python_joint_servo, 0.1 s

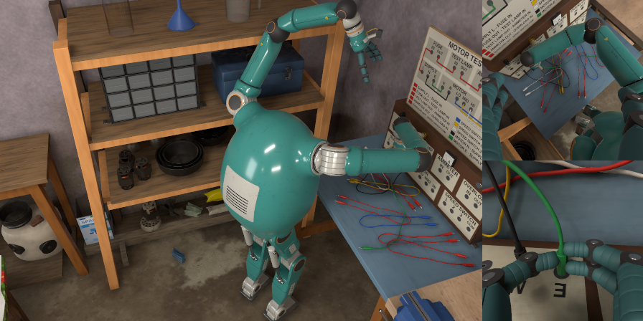R joints 78 59 -73 88 72 -80 -20, 554 -295 55, 18 -18 -97, 40 91 -10, 4, tips 0 -12 130, 12 9 130, -12 10 131. L joints 158 31 -75 65 -46 85 -79, 283 -174 612, 26 -46 -85, -93 -34 -11, 126, tips 0 75 145, 12 -74 147, -12 -74 147. Torso joints 478. Base. Camera -990 -821 1350, 52 54 -66, 72 -69 0
right.servo_j([1.360, 1.035, -1.277, 1.531, 1.249, -1.396, -0.342])
right.gripper.move(0.004)
right.move_thumb(0.000, -0.012, 0.130)
right.move_index(0.012, 0.009, 0.130)
right.move_middle(-0.012, 0.010, 0.131)
left.servo_j([2.765, 0.550, -1.315, 1.142, -0.807, 1.477, -1.379])
left.gripper.move(0.126)
left.move_thumb(0.000, 0.075, 0.145)
left.move_index(0.012, -0.074, 0.147)
left.move_middle(-0.012, -0.074, 0.147)
torso.move(0.478)
base.move(0.000, 0.000, 0.000)

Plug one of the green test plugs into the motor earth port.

right.servo_j([1.358, 1.035, -1.276, 1.529, 1.247, -1.395, -0.342])
right.gripper.move(0.000)
right.move_thumb(0.000, 0.002, 0.120)
right.move_index(0.012, -0.002, 0.124)
right.move_middle(-0.012, -0.003, 0.124)
left.servo_j([2.764, 0.548, -1.315, 1.140, -0.808, 1.477, -1.381])
